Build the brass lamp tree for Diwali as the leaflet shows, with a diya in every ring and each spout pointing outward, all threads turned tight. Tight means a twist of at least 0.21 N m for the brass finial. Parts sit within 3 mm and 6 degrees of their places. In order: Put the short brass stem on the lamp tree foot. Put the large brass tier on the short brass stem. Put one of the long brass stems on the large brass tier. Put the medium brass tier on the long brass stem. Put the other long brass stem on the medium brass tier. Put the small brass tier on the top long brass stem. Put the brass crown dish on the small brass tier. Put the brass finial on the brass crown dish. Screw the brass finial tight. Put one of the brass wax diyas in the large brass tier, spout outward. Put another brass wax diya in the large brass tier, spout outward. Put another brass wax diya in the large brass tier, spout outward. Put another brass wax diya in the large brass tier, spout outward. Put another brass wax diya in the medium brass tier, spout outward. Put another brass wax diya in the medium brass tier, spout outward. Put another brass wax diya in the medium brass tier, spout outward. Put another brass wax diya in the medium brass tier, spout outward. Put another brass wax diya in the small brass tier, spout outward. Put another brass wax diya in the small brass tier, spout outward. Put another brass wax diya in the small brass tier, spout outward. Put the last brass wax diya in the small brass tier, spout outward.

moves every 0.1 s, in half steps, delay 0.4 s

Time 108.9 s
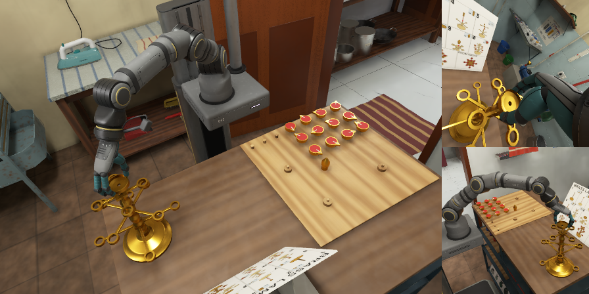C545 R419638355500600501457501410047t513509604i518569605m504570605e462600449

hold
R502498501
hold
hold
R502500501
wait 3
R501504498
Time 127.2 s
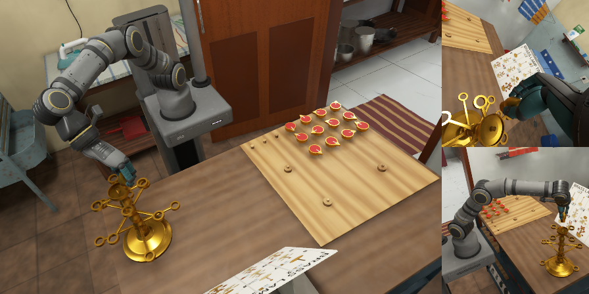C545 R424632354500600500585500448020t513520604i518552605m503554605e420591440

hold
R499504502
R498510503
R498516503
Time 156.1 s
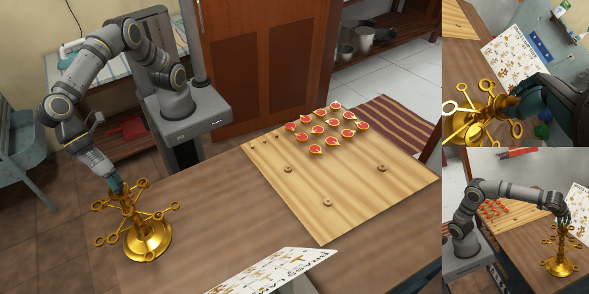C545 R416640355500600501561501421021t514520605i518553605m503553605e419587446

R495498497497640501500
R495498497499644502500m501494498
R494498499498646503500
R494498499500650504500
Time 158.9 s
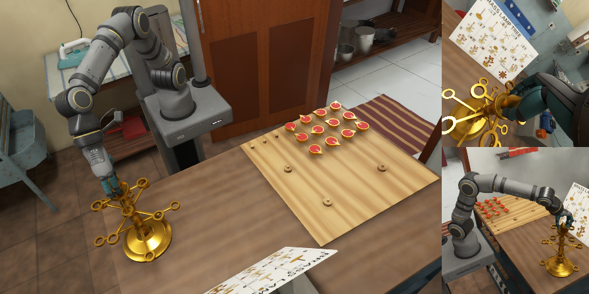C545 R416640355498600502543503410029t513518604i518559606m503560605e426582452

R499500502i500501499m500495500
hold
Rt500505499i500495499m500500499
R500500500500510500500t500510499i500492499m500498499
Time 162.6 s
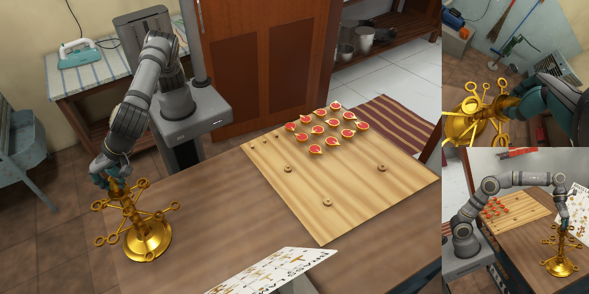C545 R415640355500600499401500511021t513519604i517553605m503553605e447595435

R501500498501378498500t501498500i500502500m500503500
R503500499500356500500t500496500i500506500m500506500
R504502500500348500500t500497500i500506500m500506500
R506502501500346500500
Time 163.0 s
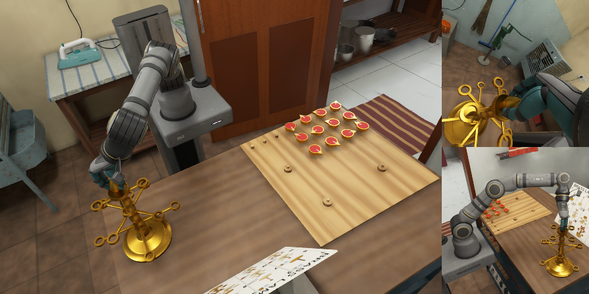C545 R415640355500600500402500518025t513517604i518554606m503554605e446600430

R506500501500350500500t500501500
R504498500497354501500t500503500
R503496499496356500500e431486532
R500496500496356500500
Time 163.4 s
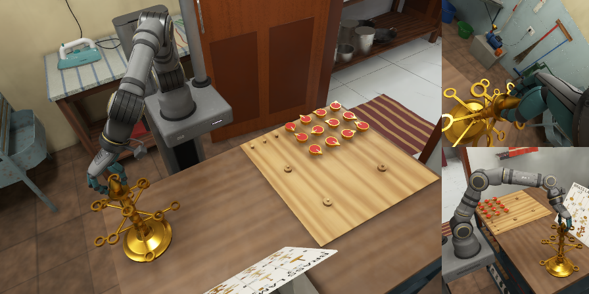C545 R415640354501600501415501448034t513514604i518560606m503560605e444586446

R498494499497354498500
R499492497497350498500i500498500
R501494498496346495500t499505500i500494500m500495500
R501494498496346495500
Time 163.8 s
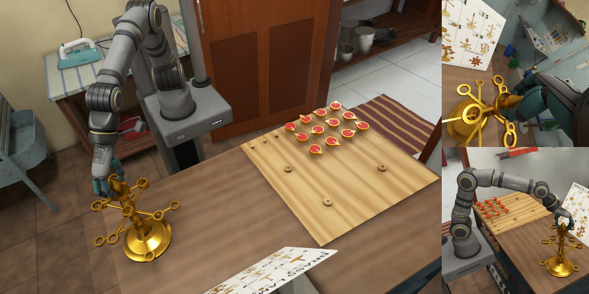C545 R416641355500600502476502403033t513516604i518561606m503562605e435580456

R500496500497372494500t500505500i500494500m500495500
R497498501499418495500t500499500i500494500m500495500
Ri500494499m500495500
R499500502499486497500i500499499m500495500
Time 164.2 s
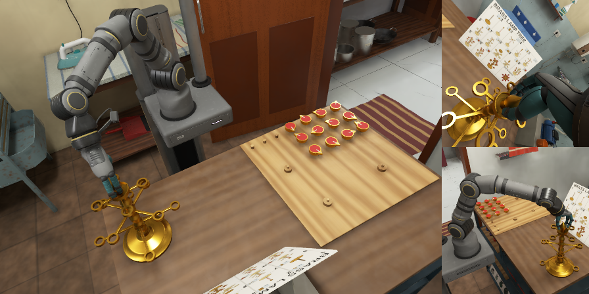C545 R416640355498600502552503414027t513519604i518558606m503559605e424583451

R499500502t499502500i500497499m501500500
Rt500508498i500494498m501499499
Rt500513497i499490497m501497498
R500500500500526500500t501515497i499488497m500495498
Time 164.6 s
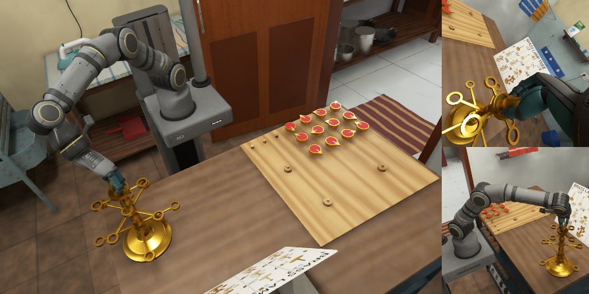C545 R416640355500600500584500445024t514518605i518554606m503554605e416591441

R501498498502568501500t500511497i499490497
R499498497502610501500
R498500496500634500500t501512497m500496499
R497500498499642502500t502513497i499490497
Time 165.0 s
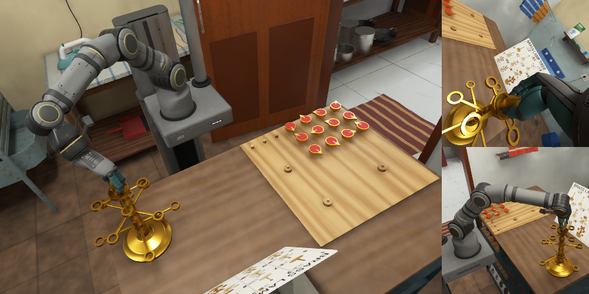C545 R416640355500600500584500446022t513520604i518554605m504554605e416591441

R497500498497644501500t503514497
R497500498497642501500
R497498498497640501500e568492514
R497498498497642501500i500488496m501495498
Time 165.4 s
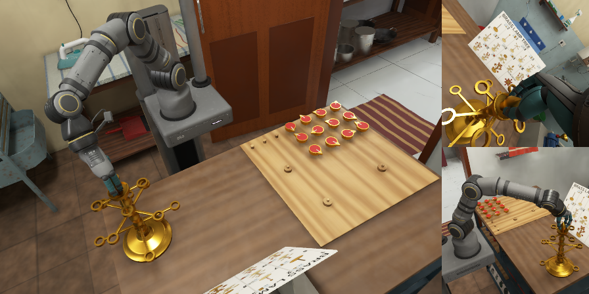C545 R416640355500600501545501411021t512520604i518553605m503553605e422584449

R497498498499644502500
R496498500498648503500
R496498500500648504500
R496498500500650504500
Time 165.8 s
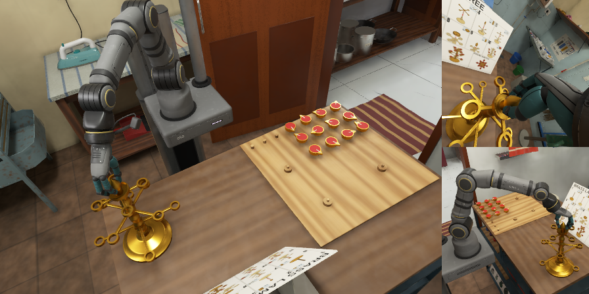C545 R416640355501600501472502404021t514521604i518553606m503554605e432580456

R497498501500650504500
R499498502501634505500i498490497
R501500503502604504500
R501498503501568503500t502508498i499495498m500498499
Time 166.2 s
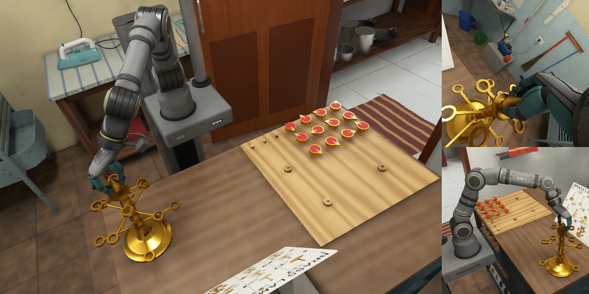C545 R415640355502600500413502451021t513520604i519552605m504553605e442583449

R501498503502536501500t501501500i501499500m500499500
R500498500500496500500t501499500i501500500m500501500
R501498498502446501500t501498500i501501500m500501500
R501500498500400500500t501498500i500502500m500502500
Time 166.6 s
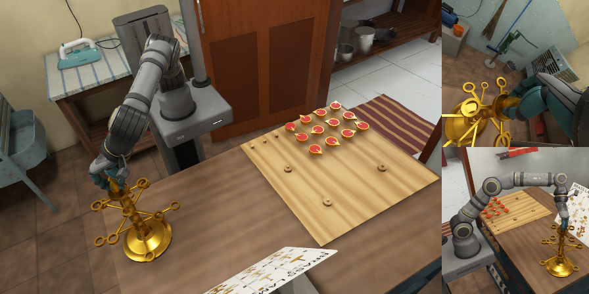C545 R415640355500600500401500516021t512519605i518552606m504553605e447596433

R503500499500370500500t500498500i500503500m500503500
R502500501500356500500t500497500i500508500m500506500
R504500500500352500500i499507500
R504500500500352500500t499500500m500504500
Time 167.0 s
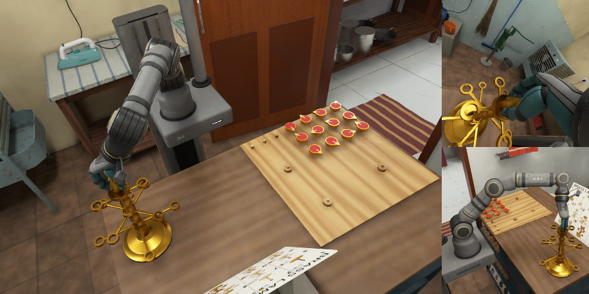C545 R415640354500600500401500513025t513517605i519553606m504555605e447598431

R504500500500354500500t500502500
R504498500497358501500t500503500
R503496499497358501500t500502500e433490524
R501496498496360500500
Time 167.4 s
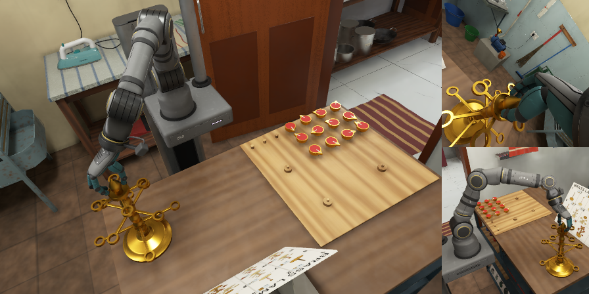C545 R415640354501600501418501442034t513514605i519561606m504560605e444585447

R499496497497358498500
R499494497497354498500
R502496497498352496500
R501496498496350495500t500504500i500494500m500496500
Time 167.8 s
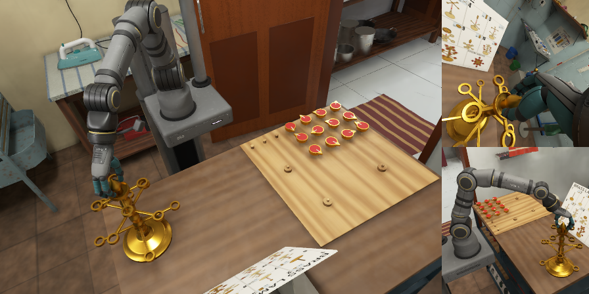C545 R416641355500600502480502402033t513517605i518562606m504562605e435580456

R503498499499350495500t500506500i500493500m500495500
R499498502499362495500t500503500i500493500m500495500
R499500502499402497500t499500500i500493500m500495500
Ri500493500m500495500
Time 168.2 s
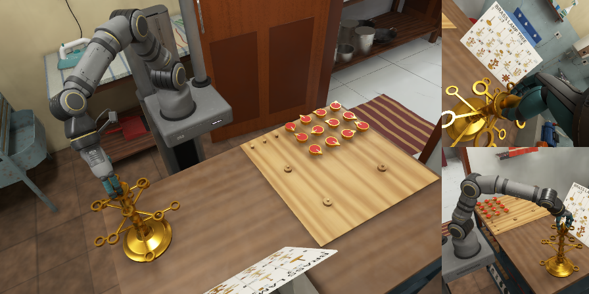C545 R416640355498600502544502410033t513517605i518562606m504562605e425583450

R499500502i500498499m500495500
Rm500495500
R497500501501498498500t500503500i499496499m500499500
Rt500509498i499490498m500498499
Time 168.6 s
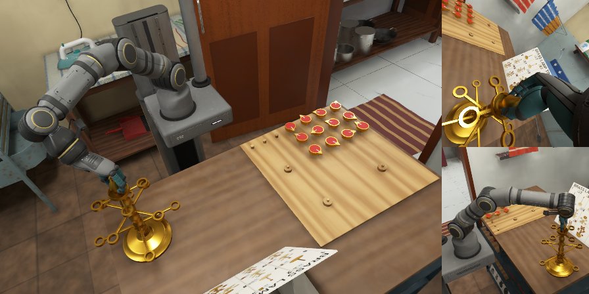C545 R416640355499600500594501466025t514517605i518554606m504555605e415596436

Rt501514497i499487497m500497498
Rt501516496i499485495m500495497
R499500502500508500500t502520494i499482494m500493497
R498500499500530500500t503530489i499476490m500490496
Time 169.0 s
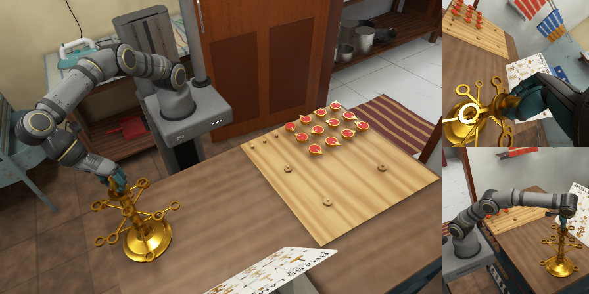C545 R416640355500600500596500472023t513518605i518554606m504553606e414599434

R498500499500556500500t503532487i499475488m501490495
R498500499500576500500t504532487i499475488m501490495
R498500499500586500500
R498498499500588500500
R498498499500590500500
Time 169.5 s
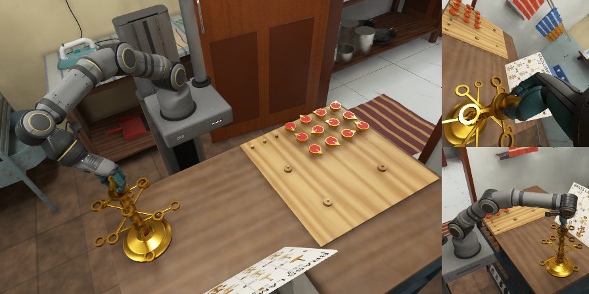C545 R416640355500600500595500468020t512520605i517553606m503552605e414598434

R498498499499590502500
R497498498499590502500
R496498500499588502500
R496498500500588500500
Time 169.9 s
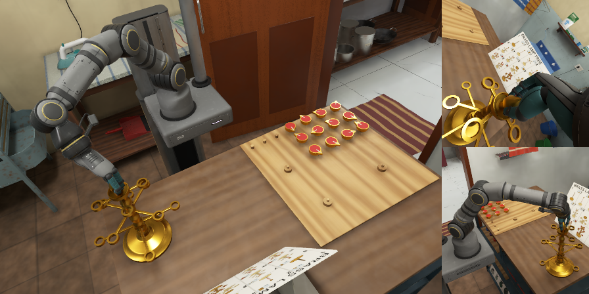C545 R416640355500600500574500433020t511520604i518552606m504552605e419588444

R496498500500588500500
R496498500500588500500t507532487
R497498501499590502500
R497498501499590502500
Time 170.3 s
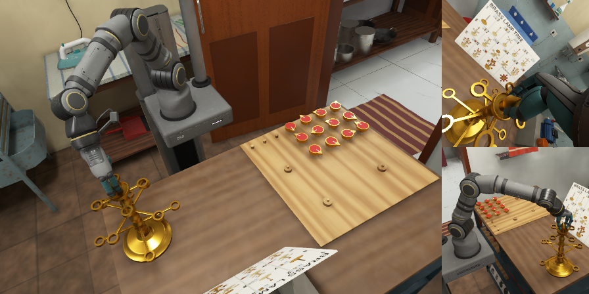C545 R416640354500600500540500408020t511520604i518552606m504552605e426582452

R497498501499590502500
R497498501499590502500
R497498501499590502500
R497498501499582502500t509532487m500489495
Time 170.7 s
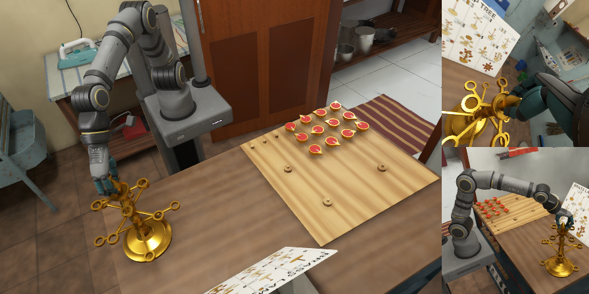C545 R416640354500600501495501400020t511520604i519552606m504552605e431580456

R497498501499558502500
Rt512532487
hold
hold
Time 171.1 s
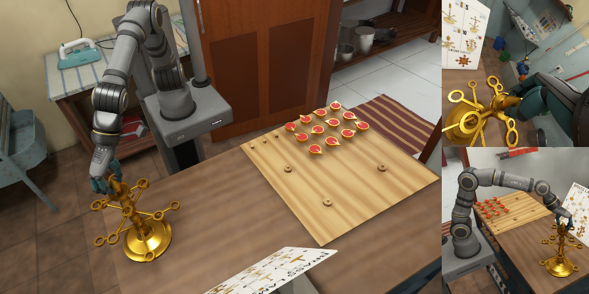C545 R415640354501600500445501416019t509520604i519552606m504552605e436580455

hold
Rt513533487
R497498501500508500500
R497498501500526500500
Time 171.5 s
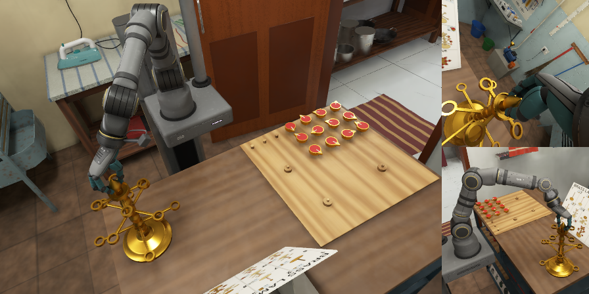C545 R415640354500600500427500432019t508520604i519551606m503552605e439582452

R497498501500538500500t513533486
R500498500500534500500
R500498500500522500500
hold
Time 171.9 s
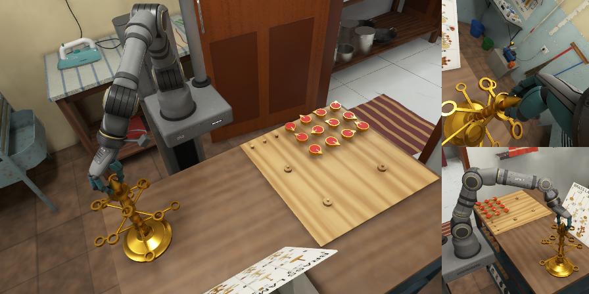C545 R415640354500600500426500432019t509520604i519551606m503552605e439582452

Rt514533486
hold
hold
hold
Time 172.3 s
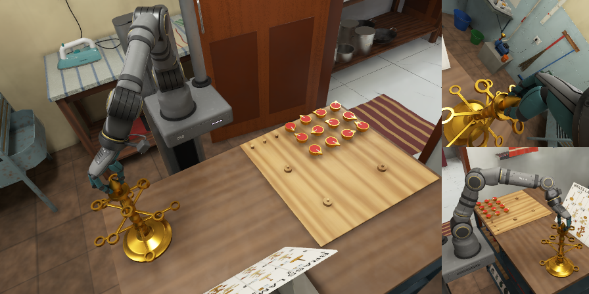C545 R415640355500600500417500445019t510520604i519551606m503551605e440583449

R500498500500520500500
R500498500500538500500
R500498500502538501500t514534485i497475488m501491496
hold
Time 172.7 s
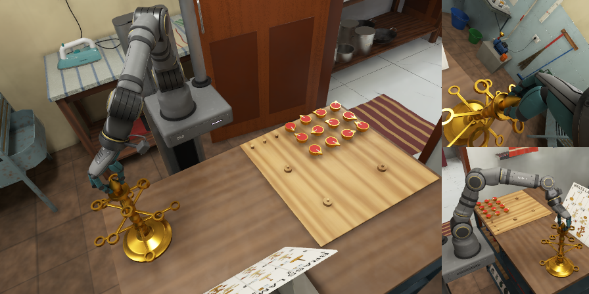C545 R415640355500600500415500447019t510520604i519551606m503551605e441583449

R500498500500512500500
hold
Rt515534485
hold
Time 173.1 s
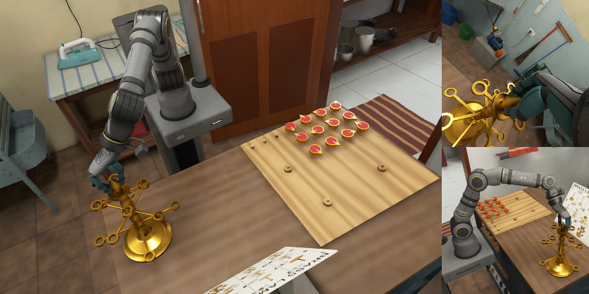C545 R415640355500600500409500458019t510520604i519551606m503551605e442585446

R500498500500506500500
R498498499502522501500
R499498502500536500500t509533486
R500498500500536500500
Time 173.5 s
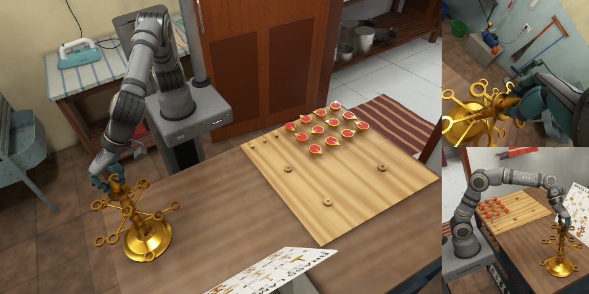C545 R415640355500600500408500462019t511520604i519552606m504551605e442585446

hold
hold
R499498502
hold
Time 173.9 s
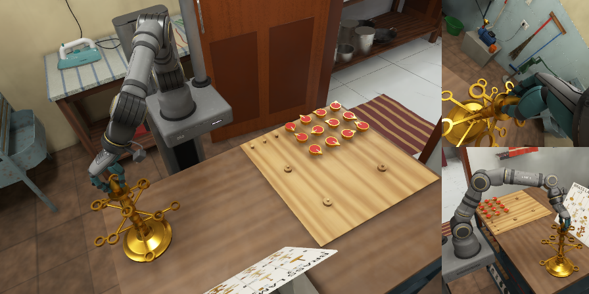C545 R415640355500600500405500469019t516520605i519551606m504551605e443587444

Rt508532486m500489495
Rt506525492i497481492m500492497
Rt502509498i499493498m500497499
R499496502t501500500i501500500m501500500
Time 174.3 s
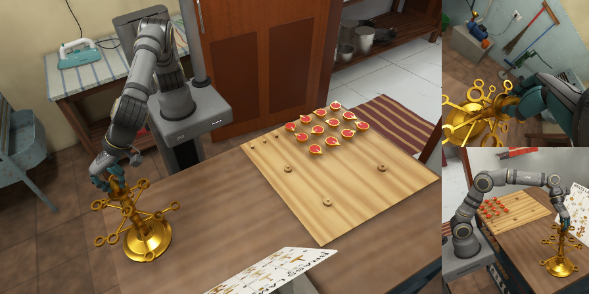C545 R415640355500600500402500478019t516520604i519551606m504552605e444588442

Rt501499500i503501500m501501500
Rt501499500i501502500m501502500
Rt501499500i500502500m500503500
R501494498t501498499i500502499m500503499
R508480491500498500500t499494499i499510499m500508500
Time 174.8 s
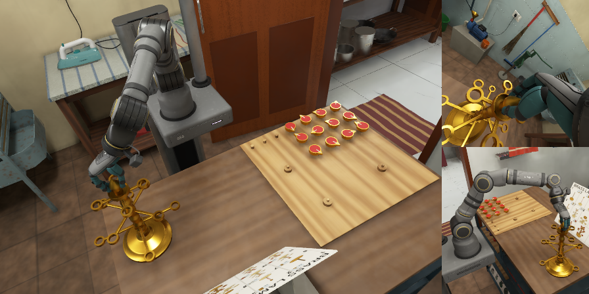C545 R415640355500600500402500478021t515519605i519552606m503552605e444588442

R518462476500492500500t498490500i499514499m500513500
R543454460500480500500i499513499m500513500
R567460451500470500500t498496500i499508500
R596478469500460500500
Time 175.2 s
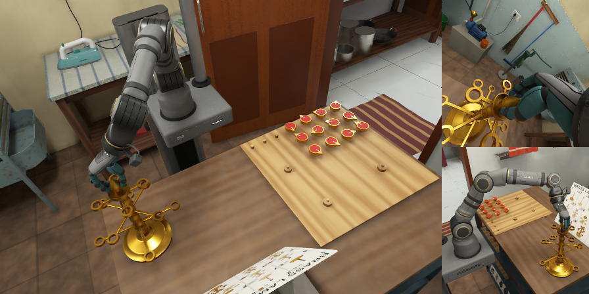C545 R415639355500600500402500479027t516516604i519555606m504556605e444588441

R614500498500452500500
R627516531500448500500
R632528555500446500500i500499500
R633534566500448500500
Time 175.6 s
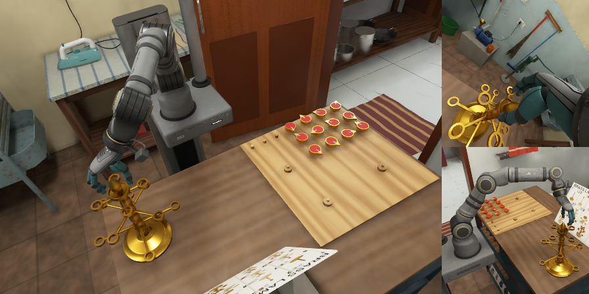C545 R420634350500600500404500472049t514508605i518569605m504569605e445590439

R631540573501448498500
R629542576501450498500
R627544580501450498500
R625542580500452500500
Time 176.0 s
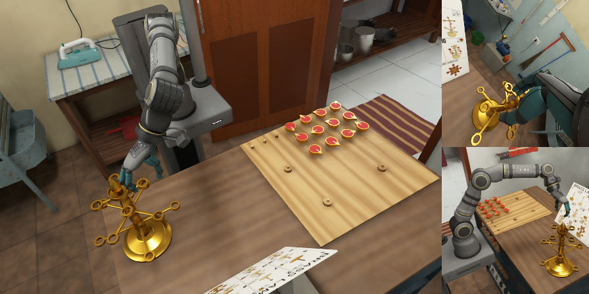C545 R438635352500600500415500448050t513508604i518571605m504570605e448586446

R625542580502450501500
R625544580502452501500
R625544580503450499500
R625544580501452498500
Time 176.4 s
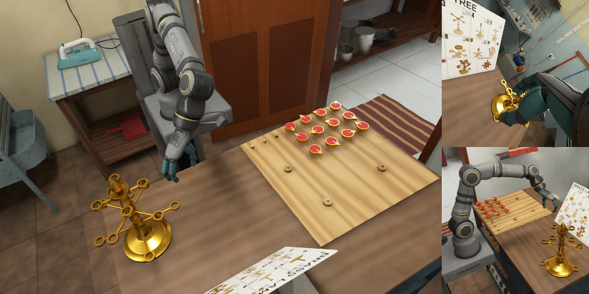C545 R461642365500600499434500425050t513508604i518570605m504570605e448581457

R625544580501450498500
R625544580501452498500
R625544580501450498500
R625544580501452498500
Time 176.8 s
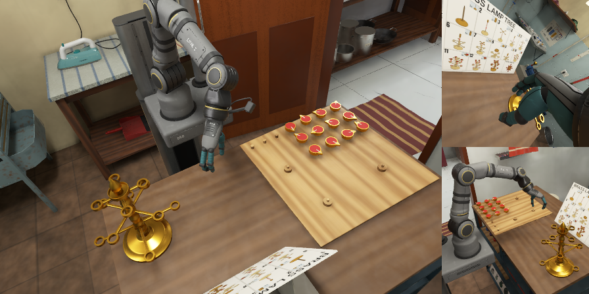C545 R480649377499600500456499410050t513508604i518570605m504570605e447579463

R625544580500450500500
R626544579500450500500
R626542579500450500500
R625544580501452498500
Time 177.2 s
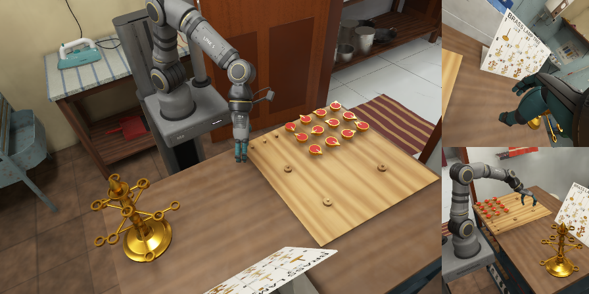C545 R500656389500600500481500402050t513508604i518570605m504570605e449579466

R625542580501452498500
R625544580501452498500
R625542580501450498500
R625544580501450498500
